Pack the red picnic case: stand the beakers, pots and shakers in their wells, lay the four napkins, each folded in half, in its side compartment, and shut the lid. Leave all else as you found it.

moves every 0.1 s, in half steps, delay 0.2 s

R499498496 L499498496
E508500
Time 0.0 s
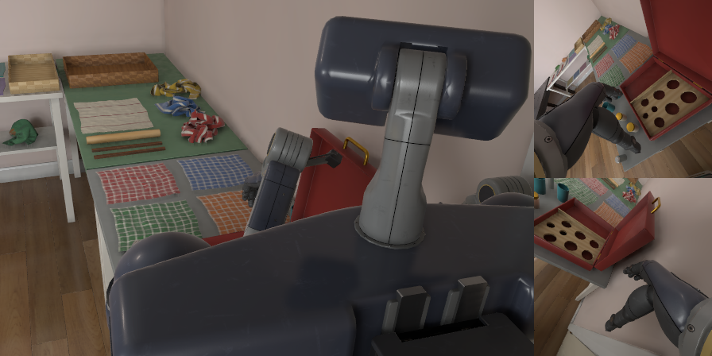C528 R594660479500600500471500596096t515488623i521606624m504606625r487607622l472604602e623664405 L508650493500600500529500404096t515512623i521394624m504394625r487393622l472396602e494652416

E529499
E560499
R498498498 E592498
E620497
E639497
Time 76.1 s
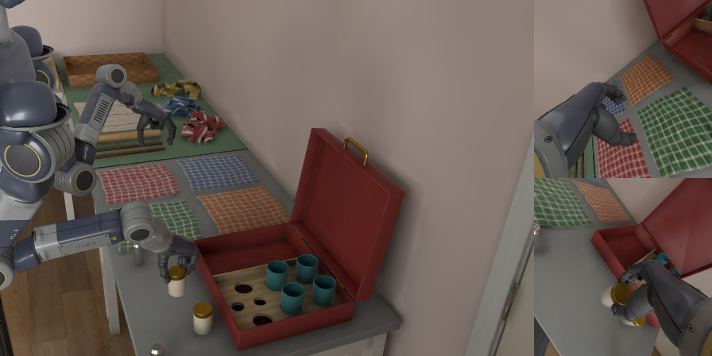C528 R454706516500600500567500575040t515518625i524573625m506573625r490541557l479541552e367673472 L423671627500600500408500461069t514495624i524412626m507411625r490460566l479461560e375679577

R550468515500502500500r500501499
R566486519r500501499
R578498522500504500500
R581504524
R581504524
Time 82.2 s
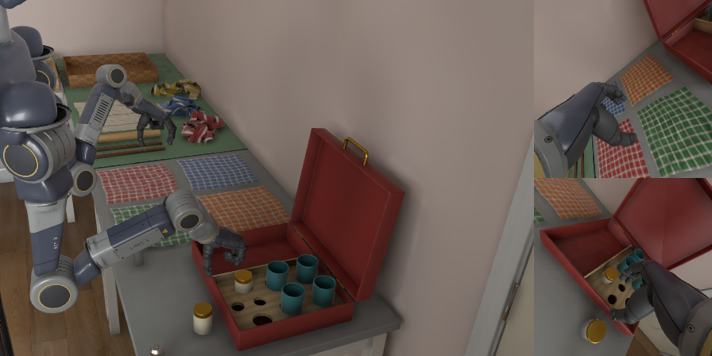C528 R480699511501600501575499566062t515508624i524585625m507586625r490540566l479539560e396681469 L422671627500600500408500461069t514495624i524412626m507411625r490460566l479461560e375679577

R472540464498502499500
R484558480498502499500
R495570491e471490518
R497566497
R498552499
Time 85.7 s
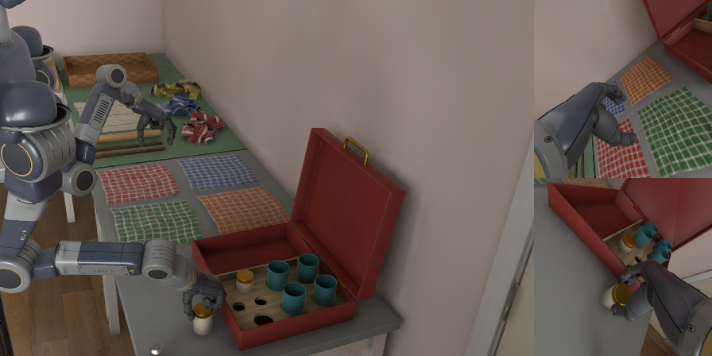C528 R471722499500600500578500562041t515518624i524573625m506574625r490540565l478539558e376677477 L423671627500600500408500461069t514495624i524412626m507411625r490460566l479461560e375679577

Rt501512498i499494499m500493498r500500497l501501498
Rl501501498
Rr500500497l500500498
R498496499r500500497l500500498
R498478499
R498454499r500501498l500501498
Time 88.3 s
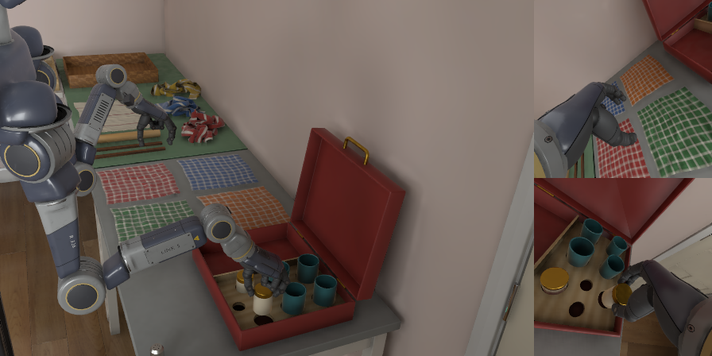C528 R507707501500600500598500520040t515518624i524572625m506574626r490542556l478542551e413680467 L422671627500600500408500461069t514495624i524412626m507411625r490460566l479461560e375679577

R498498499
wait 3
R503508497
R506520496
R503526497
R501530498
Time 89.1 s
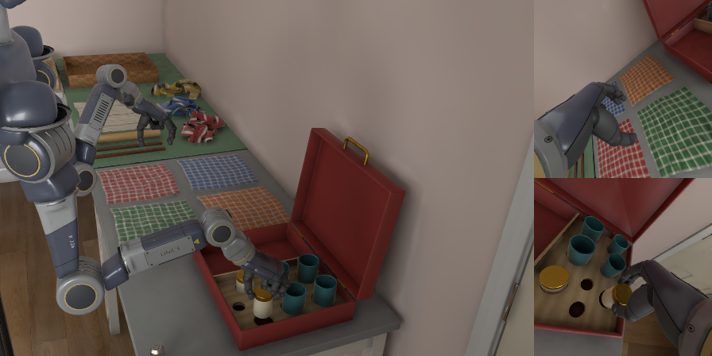C528 R508710501500600500598500520040t515518624i524572625m506574626r490542556l478542551e413680467 L423671627500600500408500461069t514495624i524412626m507411625r490460566l479461560e375679577

R498530499
R498528499
R498522499
R498516499
R498508499
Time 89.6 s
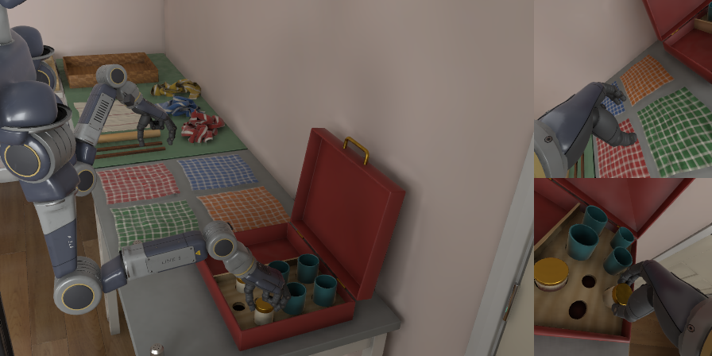C528 R508718500500600500598500520040t515518624i524572625m506574626r490542556l478542551e411680467 L423671627500600500408500461069t514495624i524412626m507411625r490460566l479461560e375679577

hold
hold
R498500499t500506499i499497499m500497499
Rt501500500i500499500m500499500
Rt500499500i500502500m500502500
Rt500498500i500503500m500503500
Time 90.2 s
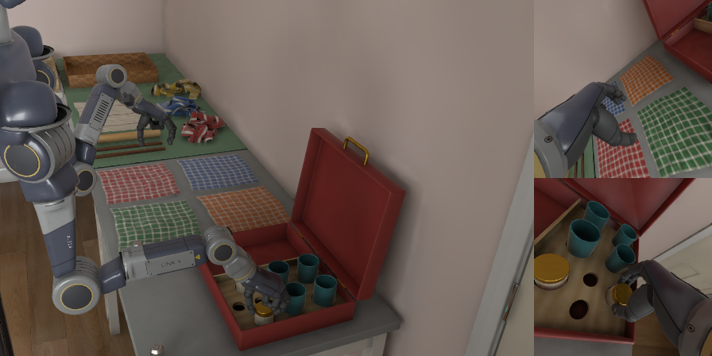C528 R508720500500600500598500520040t515518624i524572625m506574625r490542556l478542551e410680467 L423671627500600500408500461069t514495624i524412626m507411625r490460566l479461560e375679577

Rt500497500i500504500m500505500
Rt500494500i500508500m500506500r500499502l500499501
Rt500497500l500499504
Rr500499506l500499503
Rr500499504l501499505
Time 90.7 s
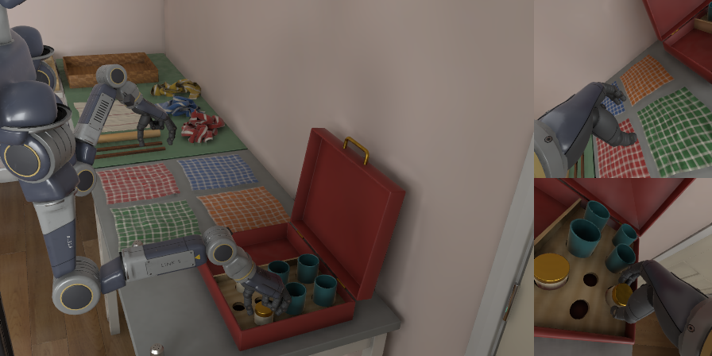C528 R508720500500600500598500520052t515512624i524579625m506580626r490541557l478541552e410680467 L423671627500600500408500461069t514495624i524412626m507411625r490460566l479461560e375679577

Rl501499504
Rr500500502l501499504
Rr500500502l500500502
Rr500500502
Rr500500502l500500501
Rr500500502
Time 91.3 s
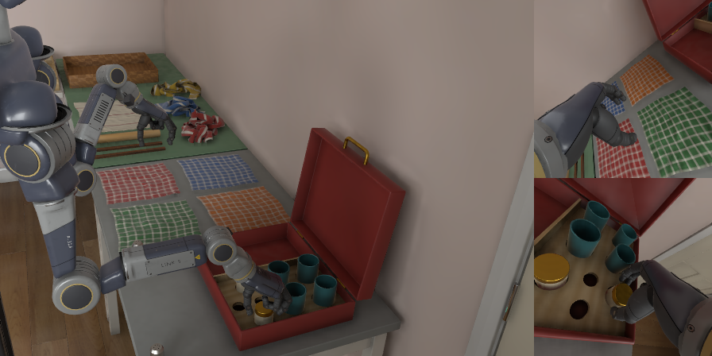C528 R508720500500600500598500520054t515512624i524581625m506581626r490540564l479539559e410680467 L423671627500600500408500461069t514495624i524412626m507411625r490460566l479461560e375679577

R498486499t500499500i500501500m501501500e506498492
R498462499
R497440497
R493428497
R484430491500498500500
R469446480500494500500
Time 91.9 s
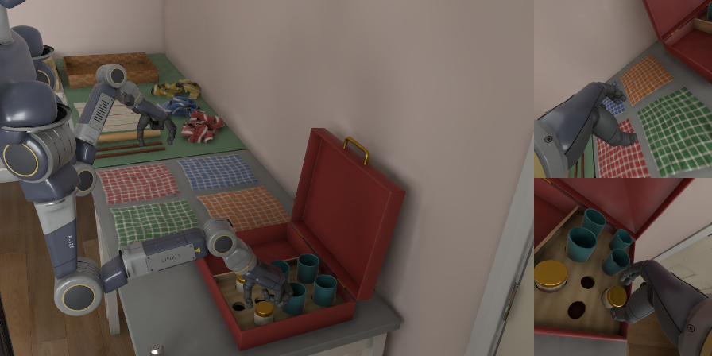C528 R508713500500600500598500520056t515512624i524582625m507582626r490540566l479539560e412680466 L423671627500600500408500461069t514495624i524412626m507411625r490460566l479461560e375679577

R450466470500488500500
R435484459500484500500
R428494454500482500500
R424498453500482500500
R424500453499482502500
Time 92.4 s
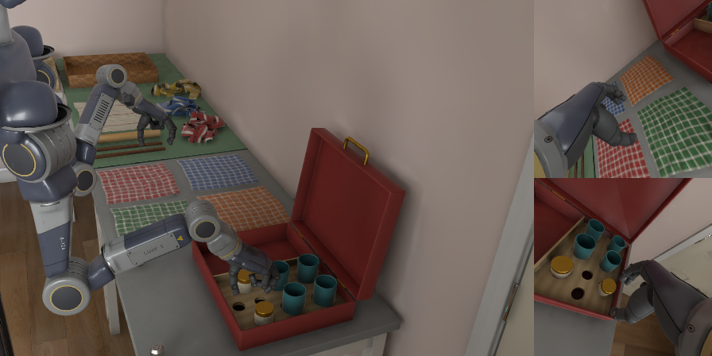C528 R498700494501600500596499528056t515511624i524582625m507582626r490540566l479539560e404681467 L423671627500600500408500461069t514495624i524412626m507411625r490460566l479461560e375679577

R424500453499482502500
R424500453499482502500
R423500452499482502500
R423500452500482500500
R423500452500482500500
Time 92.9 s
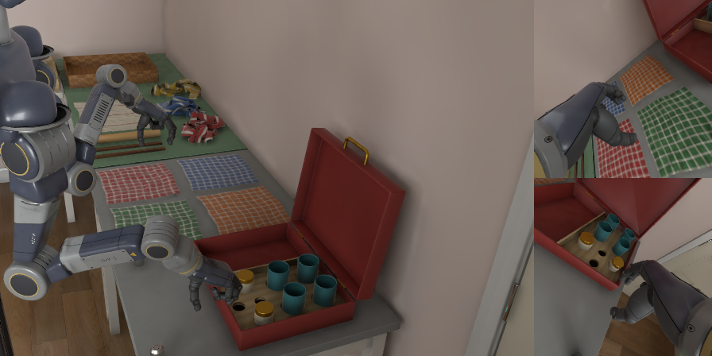C528 R475700480500600500589500546056t515511624i524582625m507582626r490540566l479539560e382678479 L423671627500600500408500461069t514495624i524412626m507411625r490460566l479461560e375679577

R426504454499482502500e483488536
R434510457499482502500
R446526464499484502500
R463546475
R478560486502496501500
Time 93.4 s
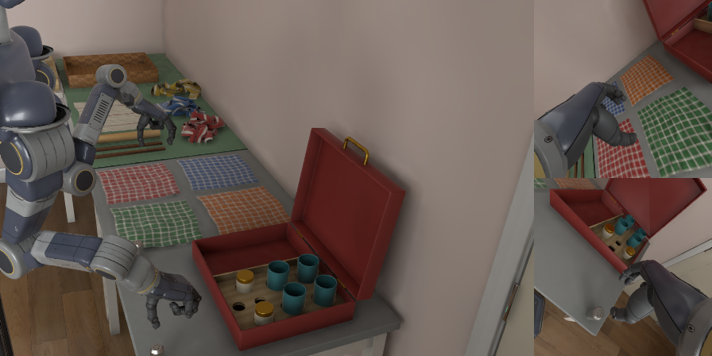C528 R456701468501600500581499559056t515511624i524582625m507582626r490540566l479539560e376675487 L422671627500600500408500461069t514495624i524412626m507411625r490460566l479461560e375679577

R490566493
R497562497
R499552497
R498534499
R498514499
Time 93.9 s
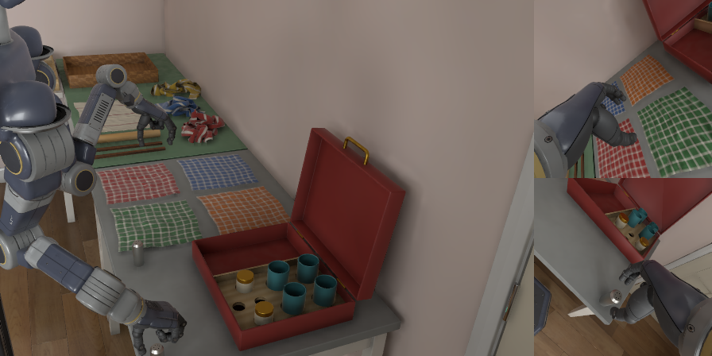C528 R451717465500600501578499562056t515511624i524582625m507582626r490540566l479539560e373673491 L423671627500600500408500461069t514495624i524412626m507411625r490460566l479461560e375679577

hold
hold
Rt500505500i500496500m500495500
Ri500495500
Rt500505500i500495500m500495500
Rt500504500i500495500m500494500
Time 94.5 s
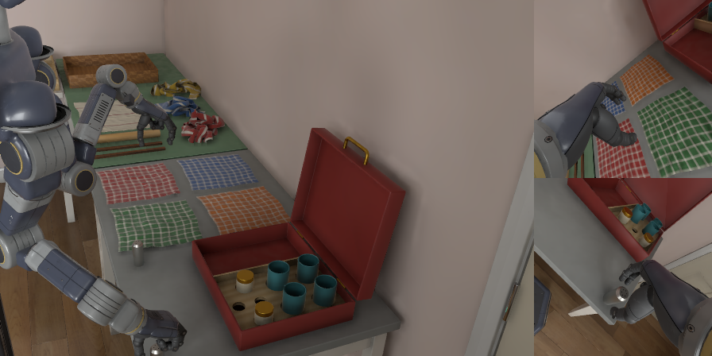C528 R451721465500600501578499562054t515512624i524582625m507581626r490540566l479539560e372673491 L423671627500600500408500461069t514495624i524412626m507411625r490460566l479461560e375679577

R498500499t500504500i500495500m500495500
Ri500495500m500494500
Rt500504500i500495500m500494500
Rt500504500i500495500m500494500
Rt500504500i500495500m500494500
